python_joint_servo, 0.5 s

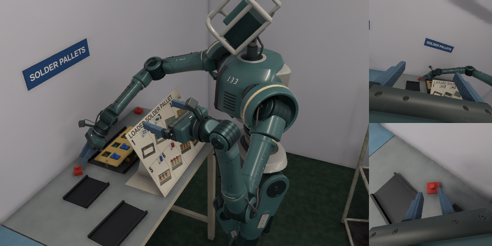R joints 80 27 -110 61 65 -27 -138, 696 -183 77, 64 17 -75, 24 -97 -2, 33. L joints 38 34 30 121 -83 91 -4, 409 276 512, 60 -80 -7, -79 -60 10, 110. Torso joints 498. Base. Camera 536 1130 1041, -18 -82 -55, -97 24 -4
right.servo_j([1.389, 0.473, -1.925, 1.059, 1.140, -0.470, -2.404])
right.gripper.move(0.033)
left.servo_j([0.663, 0.592, 0.519, 2.120, -1.453, 1.583, -0.077])
left.gripper.move(0.110)
torso.move(0.498)
base.move(0.000, 0.000, 0.000)

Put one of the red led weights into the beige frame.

right.servo_j([1.383, 0.452, -1.921, 1.017, 1.171, -0.465, -2.436])
